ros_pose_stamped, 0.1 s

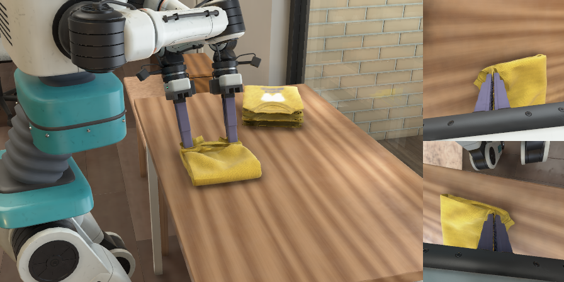R 340 52 38, 1 -36 -93, 21 91 -35, 4. L 458 24 38, -8 -35 -93, -20 -91 36, 4. Base. Camera -188 -1093 638, 42 80 -43, 89 -47 0
right_pose: {position: {x: 0.3400, y: 0.0516, z: 0.0378}, orientation: {x: 0.102, y: 0.977, z: -0.183, w: 0.023}}
right_gripper: {position: 0.0035}
left_pose: {position: {x: 0.4585, y: 0.0245, z: 0.0380}, orientation: {x: 0.978, y: -0.108, z: -0.019, w: 0.180}}
left_gripper: {position: 0.0044}
base: {forward: 0.0000, left: 0.0000, turn_left: 0.000}

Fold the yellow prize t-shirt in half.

right_pose: {position: {x: 0.3411, y: 0.0545, z: 0.0391}, orientation: {x: 0.104, y: 0.984, z: -0.145, w: 0.027}}
right_gripper: {position: 0.0235}
left_pose: {position: {x: 0.4595, y: 0.0274, z: 0.0393}, orientation: {x: 0.984, y: -0.109, z: -0.015, w: 0.141}}
left_gripper: {position: 0.0234}
